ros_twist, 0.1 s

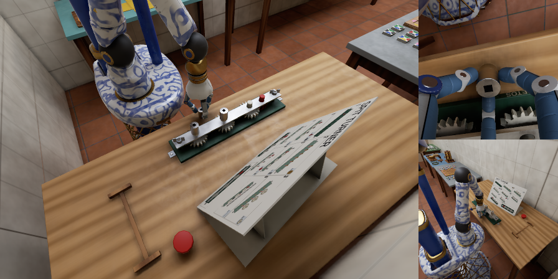R 304 175 872, 0 0 -100, 67 74 0, 31, tips 0 -23 147, 19 12 147, -21 13 146. Base. Camera 773 -45 1423, -51 26 -82, 52 85 -5

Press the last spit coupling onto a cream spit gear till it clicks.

twist: {linear: {x: -0.001, y: 0.001, z: -0.003}, angular: {x: 0.00, y: 0.00, z: 0.00}}
gripper: {position: 0.022}
thumb: {thumb_x: 0.000, thumb_y: 0.016, thumb_z: 0.000}
index: {index_x: -0.014, index_y: -0.008, index_z: 0.000}
middle: {middle_x: 0.011, middle_y: -0.011, middle_z: 0.000}
cmd_vel: {linear: {x: 0.000, y: 0.000}, angular: {z: 0.00}}
